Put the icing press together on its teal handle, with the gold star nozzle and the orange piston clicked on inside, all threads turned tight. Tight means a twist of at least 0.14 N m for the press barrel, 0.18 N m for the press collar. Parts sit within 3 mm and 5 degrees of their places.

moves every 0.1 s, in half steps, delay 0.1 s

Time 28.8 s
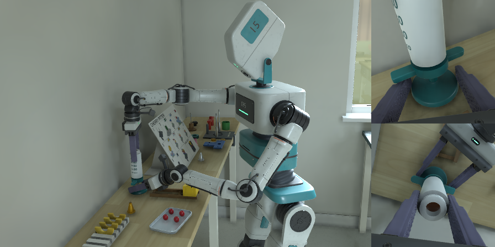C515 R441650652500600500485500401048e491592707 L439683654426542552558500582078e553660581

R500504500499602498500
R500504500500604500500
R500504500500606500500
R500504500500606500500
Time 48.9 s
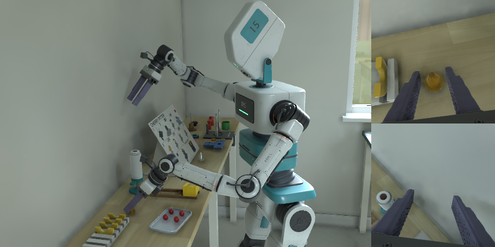C515 R436593685440578485460487591068e505578754 L437682602437575521531500595044e549649563

L500498500501500502474
hold
hold
hold
hold
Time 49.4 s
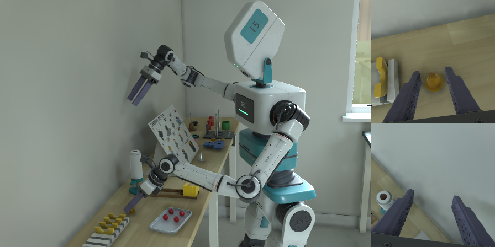C515 R436593685440578485460487591068e505578754 L437682602436574521531500595044e550649563

hold
hold
L500502500499500498495
hold
hold
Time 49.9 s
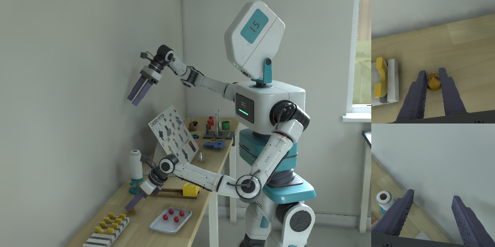C515 R436593685440578485460487591068e505578754 L437682602436574521531500595022e549649563

L499476504
L501448510
L501422527500502500500
L501412543500504500500
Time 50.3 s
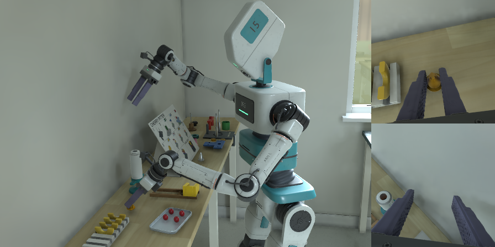C515 R436593685440578485460487591068e505578754 L437677603437574521531500595022e548647563

L502410553500504500500
L503414557500506500500
L502416564500506500500
L501418566500506500500e458466538
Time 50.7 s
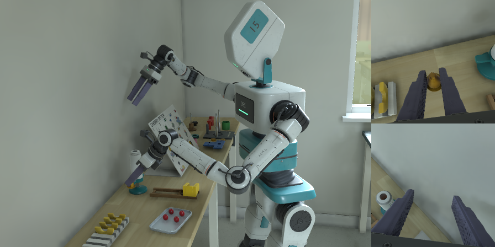C515 R436593685440578485460487591068e505578754 L438657614437574523535500594022e540640566

L502422570500508500500
L501426574500508500500
L503432580500510500500
L502440584502512499500
